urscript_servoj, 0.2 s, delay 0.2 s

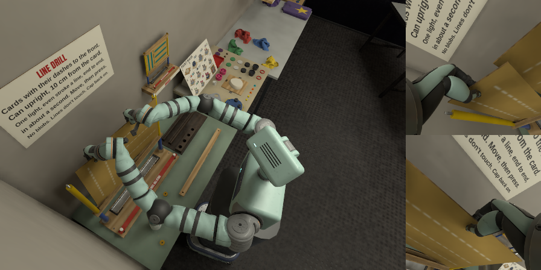R joints 94 27 -59 65 81 -113 108, 628 -67 595, 17 -7 -98, 92 -36 19, 0, tips 12 34 104, 18 43 106, 2 45 106. L joints 79 22 -17 62 54 -110 56, 665 160 607, 16 13 -98, -99 0 -16, 0, tips 11 -33 104, 18 -40 105, 4 -45 106. Torso joints 449. Base. Camera 191 441 1481, 9 -54 -84, -94 -32 10
servoj([1.6416, 0.4762, -1.0348, 1.1401, 1.4102, -1.9795, 1.8913]) # right
rq_move(255) # right
set_thumb([0.012, 0.034, 0.104]) # right
set_index([0.018, 0.043, 0.106]) # right
set_middle([0.002, 0.045, 0.106]) # right
servoj([1.3782, 0.3784, -0.2942, 1.0743, 0.9401, -1.9193, 0.9841]) # left
rq_move(255) # left
set_thumb([0.011, -0.033, 0.104]) # left
set_index([0.018, -0.040, 0.105]) # left
set_middle([0.004, -0.045, 0.106]) # left
set_torso([0.449])
set_base([0.000, 0.000, 0.0000])

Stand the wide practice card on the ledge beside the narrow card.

servoj([1.6368, 0.4747, -1.0371, 1.1372, 1.4070, -1.9738, 1.8876]) # right
set_thumb([0.018, 0.062, 0.089]) # right
set_index([0.015, 0.021, 0.094]) # right
set_middle([0.004, 0.034, 0.101]) # right
servoj([1.3757, 0.3367, -0.3290, 1.1224, 0.8418, -2.0143, 1.1670]) # left
set_thumb([0.022, -0.065, 0.085]) # left
set_index([0.015, -0.018, 0.091]) # left
set_middle([0.004, -0.033, 0.099]) # left
set_base([0.000, 0.000, 0.0002])
